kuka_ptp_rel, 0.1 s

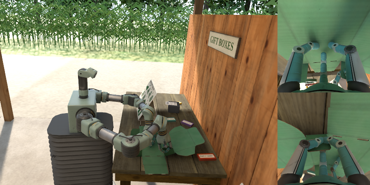R joints 87 50 -80 97 113 -103 -66, 568 -281 54, 25 6 -97, -80 58 -17, 0, tips 0 -7 146, 5 1 145, -10 2 146. L joints 85 -2 -84 79 -126 96 76, 493 -154 19, 6 -25 -97, 91 40 -5, 28, tips 0 23 146, 18 -12 145, -19 -12 146. Torso joints 252. Base. Camera 167 -1367 904, 17 92 -36, 99 -16 5

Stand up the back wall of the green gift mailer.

R: PTP_REL {A1 -0.32, A2 0.57, A3 -0.16, A4 1.44, A5 -0.40, A6 0.26, A7 0.79}
R: GRIP(25.0)
L: PTP_REL {A1 -0.01, A2 -0.01, A3 0.00, A4 -0.06, A5 0.02, A6 -0.01, A7 -0.04}
L: GRIP(50.2)
